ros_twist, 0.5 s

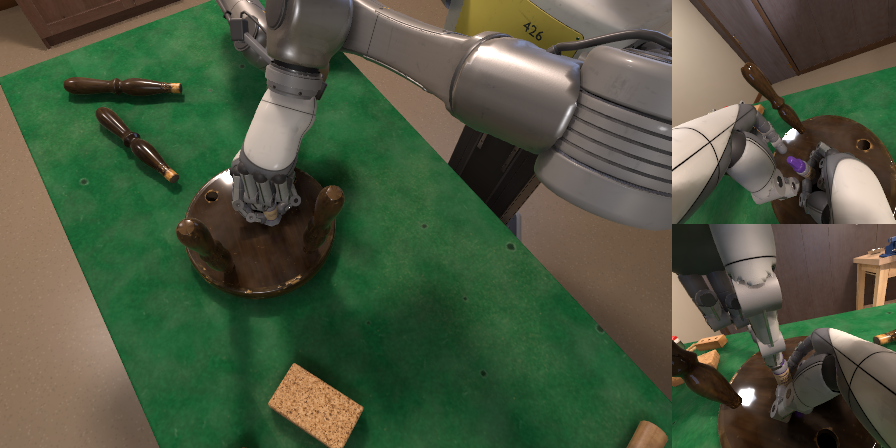R 574 14 39, 14 75 -64, 99 -17 1, 5, tips 18 39 120, 19 72 124, 7 48 68, -11 46 60. L 574 13 119, 0 1 -100, -80 -60 0, 23, tips 14 -23 134, 16 -78 135, 7 -47 80, -11 -44 71. Camera 699 327 640, -29 -37 -88, -83 56 4

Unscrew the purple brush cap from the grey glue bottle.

right_twist: {linear: {x: 0.000, y: 0.000, z: 0.000}, angular: {x: 0.00, y: 0.00, z: 0.00}}
right_gripper: {position: 0.000}
right_thumb: {thumb_x: 0.000, thumb_y: 0.000, thumb_z: 0.000}
right_index: {index_x: 0.000, index_y: 0.000, index_z: 0.000}
right_middle: {middle_x: 0.000, middle_y: 0.000, middle_z: 0.000}
right_ring: {ring_x: 0.000, ring_y: 0.000, ring_z: 0.000}
left_twist: {linear: {x: 0.005, y: -0.002, z: 0.023}, angular: {x: 0.00, y: 0.00, z: -0.66}}
left_gripper: {position: 0.023}
left_thumb: {thumb_x: 0.000, thumb_y: 0.000, thumb_z: 0.000}
left_index: {index_x: 0.000, index_y: 0.000, index_z: 0.000}
left_middle: {middle_x: 0.000, middle_y: 0.000, middle_z: 0.000}
left_ring: {ring_x: 0.000, ring_y: 0.000, ring_z: 0.000}
